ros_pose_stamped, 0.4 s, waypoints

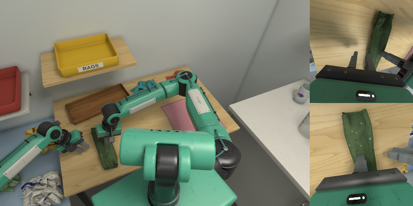R 493 33 41, 4 26 -96, 15 95 27, 0. L 513 137 53, -7 -42 -91, -14 -90 42, 24. Base. Camera -78 112 921, 57 -36 -74, -53 -85 1
right_pose: {position: {x: 0.4929, y: 0.0326, z: 0.0412}, orientation: {x: 0.077, y: 0.988, z: 0.134, w: 0.011}}
right_gripper: {position: 0.0000}
left_pose: {position: {x: 0.5126, y: 0.1374, z: 0.0531}, orientation: {x: 0.973, y: -0.076, z: -0.017, w: 0.215}}
left_gripper: {position: 0.0241}
base: {forward: 0.0000, left: 0.0000, turn_left: 0.000}

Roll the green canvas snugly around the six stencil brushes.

right_pose: {position: {x: 0.4918, y: 0.0219, z: 0.0378}, orientation: {x: 0.077, y: 0.988, z: 0.133, w: 0.010}}
right_gripper: {position: 0.0002}
left_pose: {position: {x: 0.5126, y: 0.1372, z: 0.0531}, orientation: {x: 0.973, y: -0.076, z: -0.017, w: 0.215}}
base: {forward: 0.0001, left: 0.0002, turn_left: 0.001}
